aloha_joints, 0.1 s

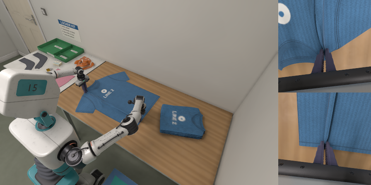R joints 101 26 -124 58 -65 71 -66, 602 -253 15, 1 0 -100, 100 2 1, 6. L joints 100 39 -122 57 -69 73 -76, 587 378 15, 0 0 -100, -100 -3 0, 7. Torso joints 293. Base. Camera -64 -680 1129, 60 39 -70, 56 -83 2
[1.750, 0.675, -2.137, 0.989, -1.196, 1.280, -1.324, 0.05, 1.762, 0.449, -2.163, 1.018, -1.138, 1.239, -1.149, 0.05, 0.293, 0.000, 0.000, 0.000]

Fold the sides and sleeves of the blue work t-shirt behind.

[1.750, 0.674, -2.138, 0.987, -1.196, 1.284, -1.325, 0.06, 1.760, 0.448, -2.164, 1.014, -1.136, 1.244, -1.151, 0.06, 0.293, 0.000, 0.000, 0.000]
